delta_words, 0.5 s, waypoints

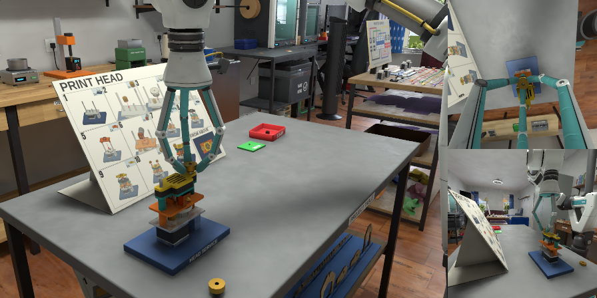R -61 272 654, 0 100 0, 22 0 -97, 19, tips 0 -14 199, 15 8 198, -13 9 199. Base. Camera 415, 0 34 94, 100 0 0

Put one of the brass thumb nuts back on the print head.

R right 2 down 1 away 1 cw 49 close 15t501513496i478489492m520490493 B500500500
